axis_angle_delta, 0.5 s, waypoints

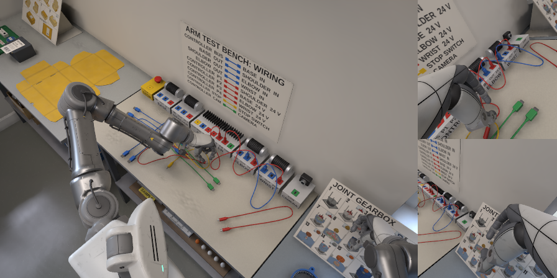R 562 -331 1123, -13 32 -94, 93 37 0, 10, tips 17 32 122, 18 70 124, 7 47 81, -11 43 71. L 571 261 917, -1 -14 -99, -90 44 -5, 7, tips 16 -33 133, 17 -67 135, 6 -47 80, -11 -44 71. Base. Camera 11 -271 2058, 45 42 -79, 68 -73 0

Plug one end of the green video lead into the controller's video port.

right position: 0.0 0.0 0.0; rotation: -0.98 0.18 0.02 0.1; gripper: 1.0; thumb: 0.0 0.0 0.0; index: 0.0 0.0 0.0; middle: 0.0 0.0 -0.1; ring: 0.0 0.0 0.0
left position: -3.7 -1.1 -6.2; rotation: -0.79 0.35 0.51 33.1; gripper: 1.2; thumb: -0.1 0.3 0.1; index: 0.0 -0.4 0.1; middle: 0.0 0.0 0.0; ring: 0.0 0.1 0.1
base: 0.0 0.0 0.0
